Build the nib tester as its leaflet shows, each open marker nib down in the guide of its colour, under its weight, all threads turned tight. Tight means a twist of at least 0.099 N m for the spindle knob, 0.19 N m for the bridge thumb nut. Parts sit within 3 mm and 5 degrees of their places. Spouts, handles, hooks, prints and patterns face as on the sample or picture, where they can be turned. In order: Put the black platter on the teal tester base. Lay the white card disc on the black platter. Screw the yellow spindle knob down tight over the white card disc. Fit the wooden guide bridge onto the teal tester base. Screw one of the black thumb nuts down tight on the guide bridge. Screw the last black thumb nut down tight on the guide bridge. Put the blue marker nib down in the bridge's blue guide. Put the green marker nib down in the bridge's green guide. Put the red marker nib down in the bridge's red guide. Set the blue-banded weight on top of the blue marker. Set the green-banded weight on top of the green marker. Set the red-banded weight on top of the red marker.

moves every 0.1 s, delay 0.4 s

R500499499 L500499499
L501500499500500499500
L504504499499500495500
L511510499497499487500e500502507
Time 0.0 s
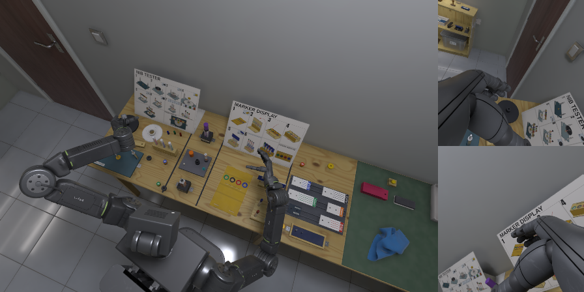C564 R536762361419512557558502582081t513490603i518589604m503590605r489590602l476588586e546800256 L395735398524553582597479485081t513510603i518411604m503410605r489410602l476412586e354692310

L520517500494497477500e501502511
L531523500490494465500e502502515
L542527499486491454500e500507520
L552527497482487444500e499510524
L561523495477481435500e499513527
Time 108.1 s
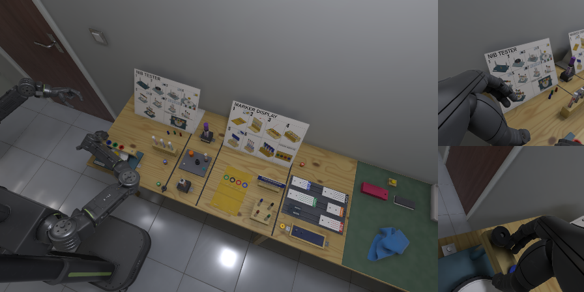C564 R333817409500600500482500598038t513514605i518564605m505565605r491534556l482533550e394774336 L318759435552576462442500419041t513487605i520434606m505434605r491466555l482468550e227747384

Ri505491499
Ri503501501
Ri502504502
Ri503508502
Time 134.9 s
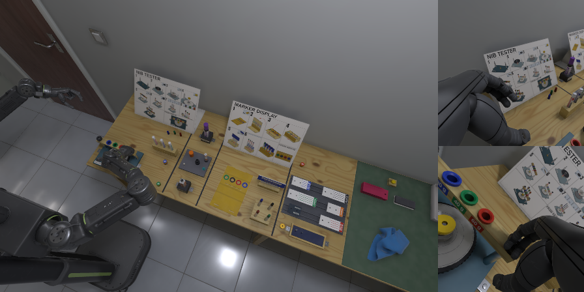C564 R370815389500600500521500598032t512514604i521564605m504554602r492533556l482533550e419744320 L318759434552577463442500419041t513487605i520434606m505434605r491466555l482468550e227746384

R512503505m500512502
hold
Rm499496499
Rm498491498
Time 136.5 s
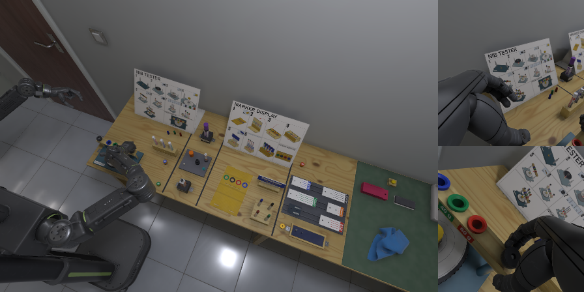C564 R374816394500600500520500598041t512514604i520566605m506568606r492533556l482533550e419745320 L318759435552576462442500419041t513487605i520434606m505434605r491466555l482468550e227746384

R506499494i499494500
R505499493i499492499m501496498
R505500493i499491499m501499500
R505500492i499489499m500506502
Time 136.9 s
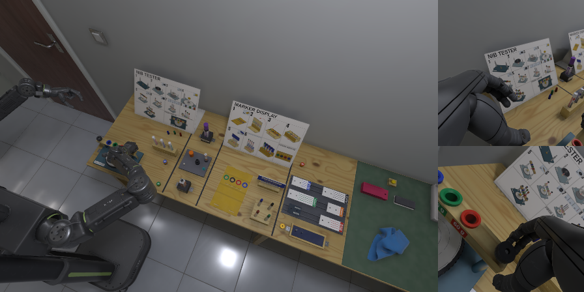C564 R377816393500600500520500598039t512514604i521569606m505561604r492533556l482533550e420744318 L318759435552576462442500419041t513487605i520434606m505434605r491466555l482468550e227746384

R504500492i499488499m500508502
R502499491i500487499
R500499490m500504501
R498499490i500487498
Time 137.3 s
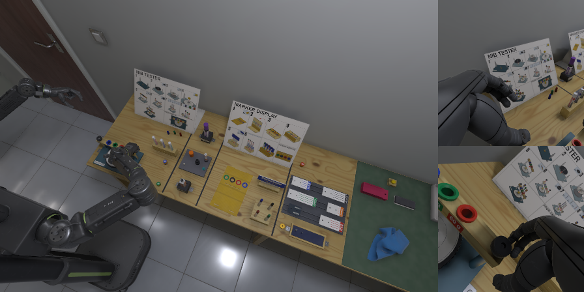C564 R379816392500600500520500598037t512514604i520570605m505558604r492533556l482533550e421744316 L318759435552576462442500419041t513487605i520434606m505434605r491466555l482468550e227746384

R496499490i500486498
R494499491i500484498
R492499491i500483498
R490499492i500481497
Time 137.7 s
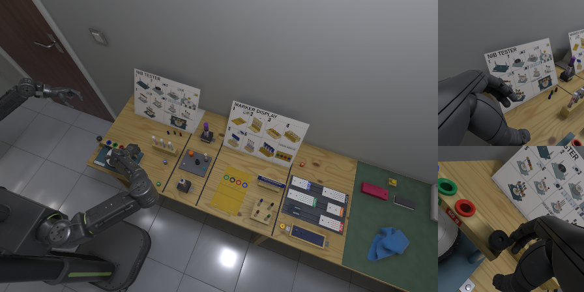C564 R380816390500600500521500598041t512514604i520570606m505565605r492533556l482533550e423744314 L318759435552576462442500419041t513487605i520434606m505434605r491466555l482468550e227746384

R488500493i500480497
R499498498500500500500i501478497
R500498499i501476496
Ri501475496
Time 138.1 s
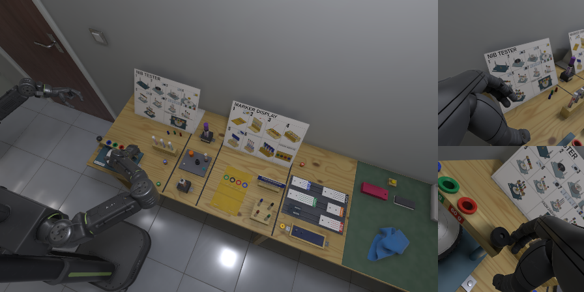C564 R379816389500600500522500598042t512514604i518572605m505565606r492533556l482533550e423744314 L319759435552577462442500419041t513487605i520434606m505434605r491466555l482468550e227746384

Ri501482496
Ri501504501
Ri501514503
Rt500501501m500498500
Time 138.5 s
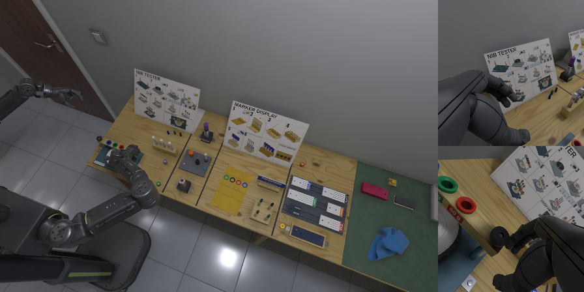C564 R379816388500600500522500597032t512514604i519552603m505565606r492533556l482533550e423744314 L318759435552577463442500419041t513487605i520434606m505434605r491466555l482468550e227746384

R502498496i501512503
R503496494t500501500i501512502
R503492497500497500500i501512502
R501488501500493500500i501509501
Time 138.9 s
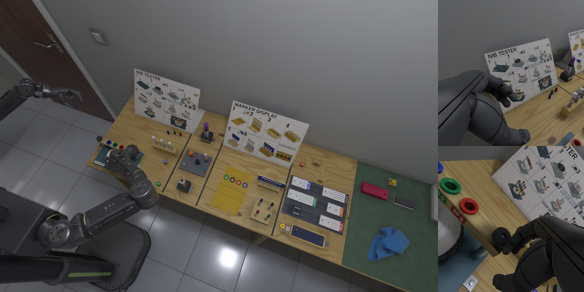C564 R379816388500600500522500598033t512514604i519554603m505565606r492533556l482533550e423744314 L318759435552576462442500419041t513487605i520434606m505434605r491466555l482468550e227746384

R498489506500487500500
R496493508500482500500
R494497510500479500500i500499500
R494498511500477500500i500496499e497491505
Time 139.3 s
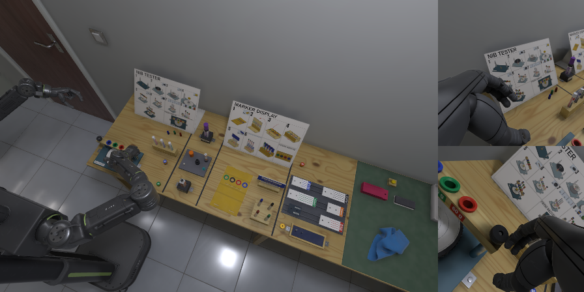C564 R380814388500600500519500598037t513515604i520566606m505563605r492533556l482533550e424743312 L318759435552576462442500419041t513487605i520434606m505434605r491466555l482468550e227746384

R494499511500477500500i500495499e495490508
R495499511500477500500e493489511
R495499511500478500500
R496499510501480500500
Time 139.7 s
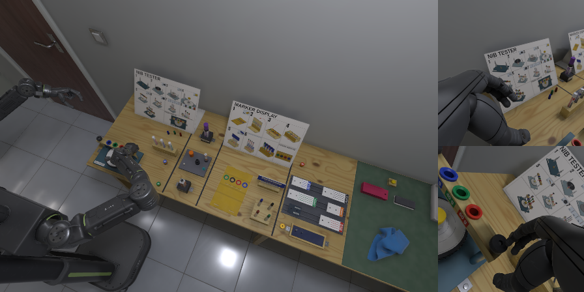C564 R378812391501600499496501600037t513515604i520567606m505563605r492533556l482533550e424741313 L318759435552576462442500419041t513487605i520434606m505434605r491466555l482468550e227746384

R497502508501484500500
R497506506501489500500
R498510503500493500500
R499511500500498500500
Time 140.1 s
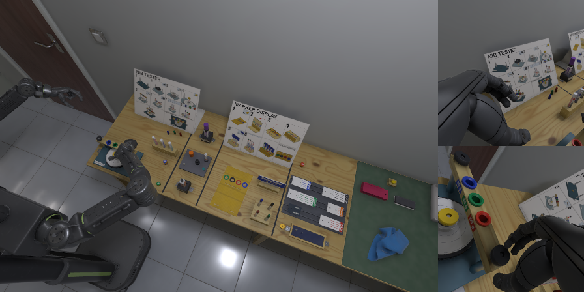C564 R377812395501600499471501596036t513515604i520564605m505563605r492533556l482533550e422737316 L318759435552576462442500419041t513487605i520434606m505434605r491466555l482468550e227746384

R499508499500504500500
R500504498500511500500
R500501498500515500500
R500500498500516500500
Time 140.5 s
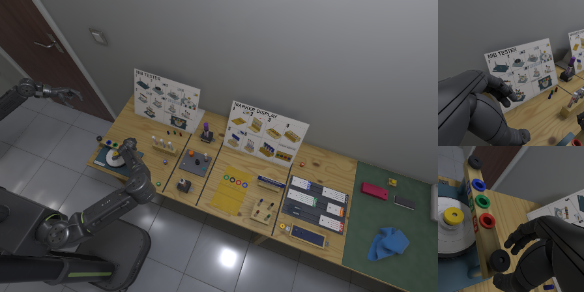C564 R376815397501600500461501592036t513515604i520564605m505563605r492533556l482533550e420738318 L318759435552576462442500419041t513487605i520434606m505434605r491466555l482468550e227746384

R500499499501512500500
hold
hold
hold
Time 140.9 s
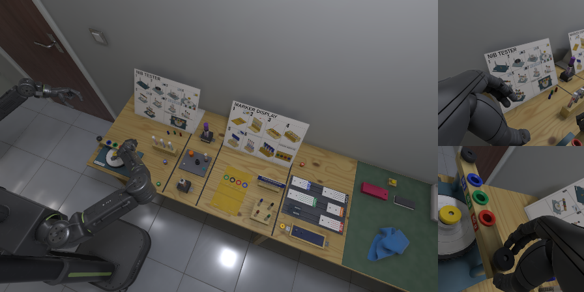C564 R376816397501600499474501597036t513515604i520564605m505563605r492533556l482533550e420740318 L318759435552576462442500419041t513487605i520434606m505434605r491466555l482468550e227746384

hold
Rt500504500i499495500m500495500
hold
Rt500504500m500495500
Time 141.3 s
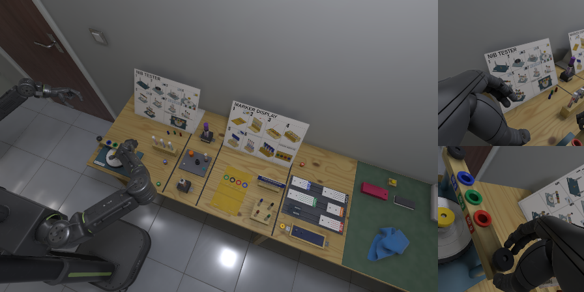C564 R376816397501600500480500598036t513515604i520563605m505563605r492533556l482533550e421741318 L318759435552576462442500419041t513487605i520434606m505434605r491466555l482468550e227746384

Rt500504500i500498500m500494500
Rt500504500i500501500m500495500
Rm500494500
Rt500505499i500497499m500497498
Rt502519494i499489497m500490495r500500498l500501499
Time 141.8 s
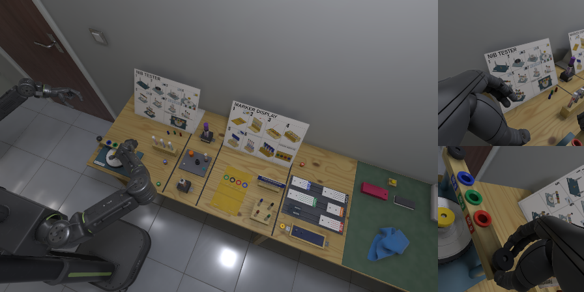C564 R376816397501600500480500598027t513519604i520560605m505557606r492533556l482533550e421741318 L318759435552576462442500419041t513487605i520434606m505434605r491466555l482468550e227746384

Rt503525491i499486497m499487494l501500498
Rt502521493i499490498m499489495r500500497
Rt503523492i499488497m499488495l501500498
R499499499500502500500m500489495r500500497l501500498e498499503
R499499499500504500500t504524492i498486497m500487495e498500503
R499499499500507500500t504524491r500500498l500500498e498500503
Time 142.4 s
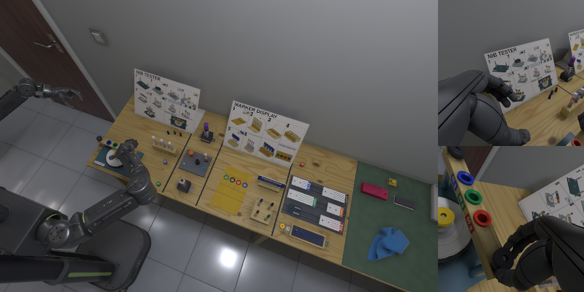C564 R376816397501600500480500598021t512523604i520558605m505554605r492533554l482533548e421741318 L318759435552576462442500419041t513487605i520434606m505434605r491466555l482468550e227746384

R499499499500510500500r500500498l500500498
R499499499500513500500t506528489i498485496m500486494r500500498
R499499499500515500500t507531486i498484494m500484492r500500498l500501498
R499500499500517500500t509534484i498482494m499482491r500501498
